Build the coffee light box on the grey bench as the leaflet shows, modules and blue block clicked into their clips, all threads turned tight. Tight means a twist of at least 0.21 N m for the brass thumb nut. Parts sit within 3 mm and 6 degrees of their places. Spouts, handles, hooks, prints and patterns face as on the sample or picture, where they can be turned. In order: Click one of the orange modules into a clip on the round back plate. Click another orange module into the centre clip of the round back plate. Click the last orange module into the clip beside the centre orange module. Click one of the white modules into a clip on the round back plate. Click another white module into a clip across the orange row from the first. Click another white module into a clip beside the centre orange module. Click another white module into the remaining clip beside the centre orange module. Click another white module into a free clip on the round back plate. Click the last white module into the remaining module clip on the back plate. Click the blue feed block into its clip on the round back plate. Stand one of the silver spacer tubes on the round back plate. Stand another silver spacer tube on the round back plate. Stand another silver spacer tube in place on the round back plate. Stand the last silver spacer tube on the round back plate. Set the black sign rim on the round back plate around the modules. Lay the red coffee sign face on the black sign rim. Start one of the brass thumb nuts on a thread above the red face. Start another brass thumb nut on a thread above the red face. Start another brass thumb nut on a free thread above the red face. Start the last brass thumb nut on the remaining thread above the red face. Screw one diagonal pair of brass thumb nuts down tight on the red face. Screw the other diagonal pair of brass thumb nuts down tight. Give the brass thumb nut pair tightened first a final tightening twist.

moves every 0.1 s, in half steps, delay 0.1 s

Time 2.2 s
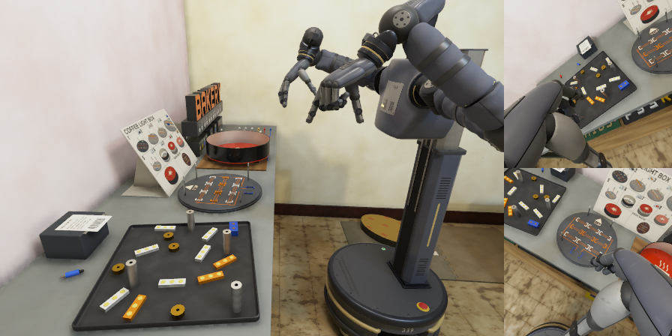C522 R546541511532588465406533497096t515488623i521606624m504606625r487607622l472604602e569506606 L550538413500600500600500501072t515512623i515394624m506457574r490460566l478461560e632538387

R533476491455516457500e517510549
R532464492452518454500e519514551
R526452493447520450500e520516549
R522440492444520448500e521520550
R516430490441520445500e518528542
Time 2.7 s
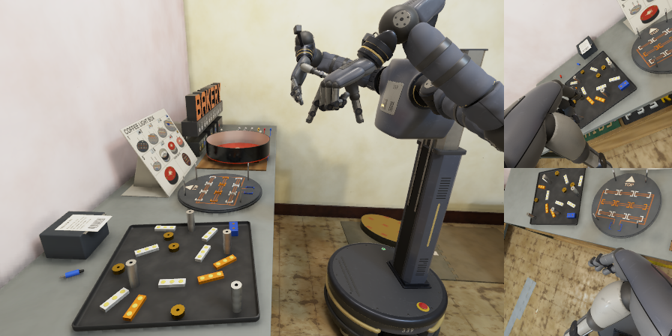C522 R555529507552543426427567488096t515488623i521606624m504606625r487607622l472604602e574509619 L550538413500600500600500501072t515512623i515394624m506457574r490460566l478461560e632538387

R507420488435518443500e513538536
R495412491431516442500e507544526
R478408498429518441500e502558520
R458412508430520440500e498566512
R434422525432524438500e498570506
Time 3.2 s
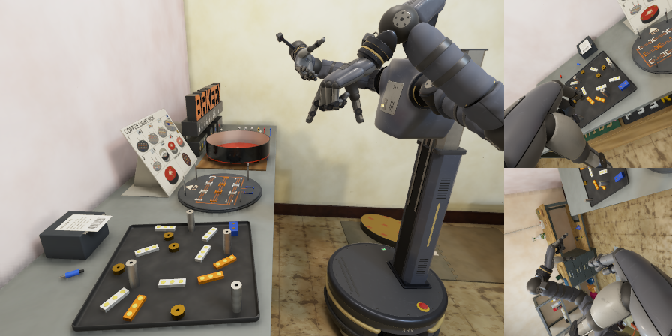C522 R553503504538463415464578449096t515488623i521606624m504606625r487607622l472604602e577520628 L550538413500600500600500501072t515512623i515394624m506457574r490460566l478461560e632538387

R411442541435530433500e501570506
R393470558441536430500e507572508
R382502572449538426500e509574505
R377538581455540421500
R379574585464540417500e518568507
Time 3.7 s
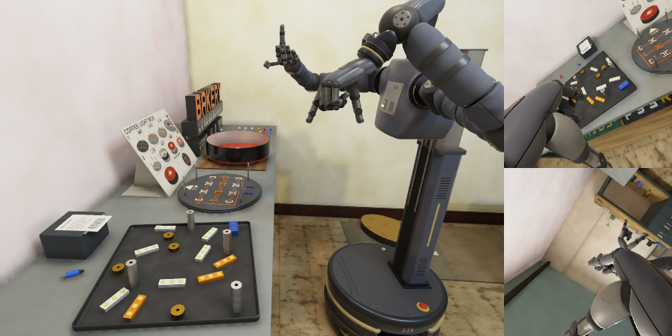C522 R522492520471419449488556418096t515488623i521606624m504606625r487607622l472604602e578538630 L550538413500600500600500501072t515512623i515394624m506457574r490460566l478461560e632538387

R388604590470538415500e523560510
R394630597477538410500e524550511
R410638607480536410500e526532518
R427640618481536408500e525512523
R445634627480538410500e524496527
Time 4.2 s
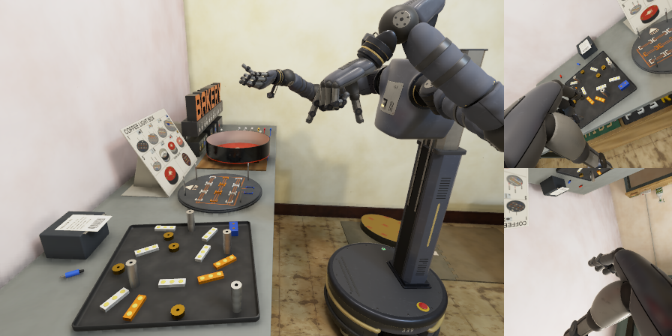C522 R491526549407466488497541409096t515488623i521606624m504606625r487607622l472604602e584552634 L549538413500600500600500501072t515512623i515394624m506457574r490460566l478461560e632538387

R468624630480538413500e523486529
R490610628479536417500
R512596620475536422500
R531584609474534426500
R545570595474532430500e520478523
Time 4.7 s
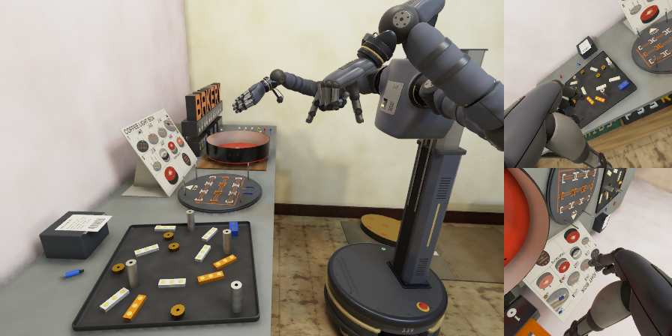C522 R487561585413545520491525404096t515488623i521606624m504606625r487607622l472604602e591549642 L550538413500600500600500501072t515512623i515394624m506457574r490460566l478461560e632538387

R553554581475528434500e521480522
R558540569476526440500e521484519
R560528556475522447500e519484518
R559516547477518451500e520486516
R557508540478516457500e517488514
